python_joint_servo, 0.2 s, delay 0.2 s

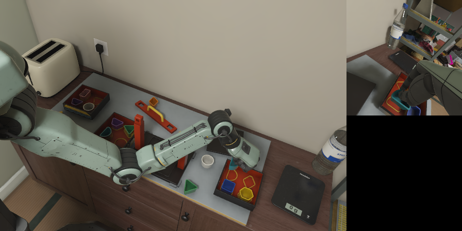R joints 49 32 88 -14 -88 35, 509 -535 915, 15 6 -99, 8 -100 -5, 0, tips 19 45 148, 22 62 150, 8 54 76, -13 51 67. Torso joints 611. Base. Camera -177 -501 1798, 64 25 -72, 42 -90 7
arm.servo_j([0.862, 0.565, 1.545, -0.236, -1.538, 0.619])
arm.gripper.move(0.000)
arm.move_thumb(0.019, 0.045, 0.148)
arm.move_index(0.022, 0.062, 0.150)
arm.move_middle(0.008, 0.054, 0.076)
arm.move_ring(-0.013, 0.051, 0.067)
torso.move(0.611)
base.move(0.000, 0.000, 0.000)

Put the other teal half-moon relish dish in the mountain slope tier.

arm.servo_j([0.870, 0.561, 1.493, -0.243, -1.485, 0.642])
arm.move_thumb(0.021, 0.057, 0.144)
arm.move_index(0.024, 0.051, 0.146)
